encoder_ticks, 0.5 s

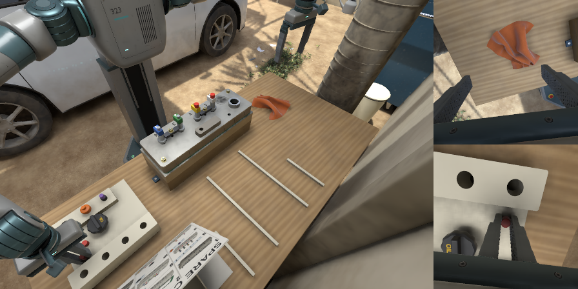R joints 75 68 -93 84 86 -74 17, 574 -561 800, -1 0 -100, 0 -100 0, 16. L joints 101 68 -90 105 97 -99 27, 544 447 1040, 0 0 -100, -18 -98 0, 128. Torso joints 693. Base. Camera 918 -356 1482, -43 43 -79, 70 72 1
2907,2822,995,3008,3028,1210,2243,16,3196,2821,1028,3245,3146,924,2358,128,693,0,0,2048

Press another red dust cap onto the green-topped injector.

2974,2846,1034,3085,3038,1105,2291,0,3196,2821,1028,3245,3146,924,2358,128,693,0,0,2048
